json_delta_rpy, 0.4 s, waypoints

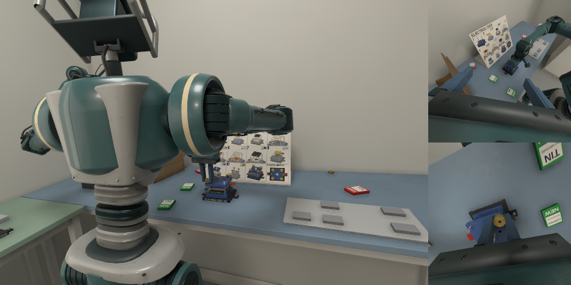R 384 -59 90, 0 0 -100, 12 99 0, 23. L 330 230 428, 48 -67 -56, -85 -51 -12, 110. Base. Camera -403 -414 419, 91 36 -20, 35 -93 -8

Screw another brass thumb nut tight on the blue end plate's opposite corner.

{"right": {"position": {"x": 0.3, "y": -0.1, "z": -0.3}, "rotation": {"roll": -0.1, "pitch": 0.1, "yaw": -49.8}, "grip": 0.14}, "left": {"position": {"x": 0.1, "y": 0.0, "z": 0.1}}, "base": {"forward": 0.0, "left": 0.1, "turn_left": 0.0}}
